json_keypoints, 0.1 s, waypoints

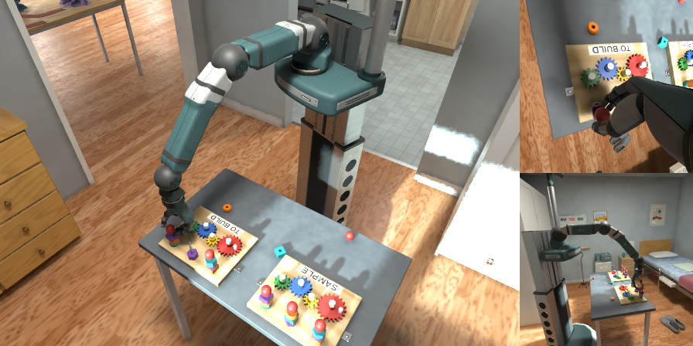R 667 71 103, 51 -33 -80, -67 43 -60, 34, tips 16 22 124, 21 71 126, 4 72 126. Base. Camera 852 863 1020, -42 -61 -67, -82 57 -2
{"arm": {"points": [606.4, 110.2, 199.0, 685.5, 59.2, 119.7, 649.1, 82.7, 86.9], "thumb": [15.6, 22.1, 124.4], "index": [21.2, 71.1, 125.6], "middle": [4.4, 71.9, 125.7]}, "base": [0.0, 0.0, 0.000]}

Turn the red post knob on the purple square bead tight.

{"arm": {"points": [596.7, 71.5, 200.3, 689.7, 68.1, 120.0, 646.9, 69.8, 88.1], "thumb": [16.4, 22.5, 124.4], "index": [21.2, 71.2, 125.6], "middle": [3.5, 72.0, 125.6]}, "base": [0.1, 0.0, 0.000]}
